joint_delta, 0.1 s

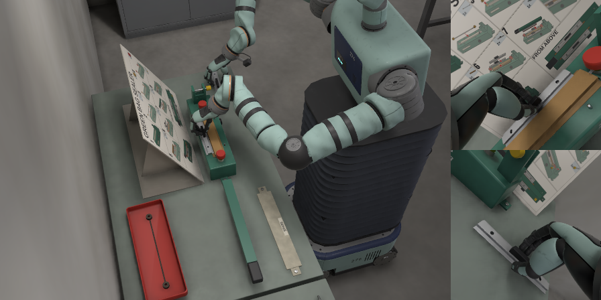R joints 93 85 -120 129 36 -56 120, 437 -308 22, 0 0 -100, 100 -8 0, 22, tips 13 22 104, 18 56 105, 3 57 105. L joints 79 25 -66 89 69 -97 104, 554 -37 84, -3 -3 -100, -100 8 2, 2, tips 13 -33 105, 18 -49 105, 3 -48 104. Torso joints 215. Base. Camera 744 1012 1245, -16 -63 -76, -96 27 -3

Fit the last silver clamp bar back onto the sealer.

R500498500496501503498501t500500500i500501500m500500500 L494496496491489511494498t509453461i498531480m501515492 B500500500
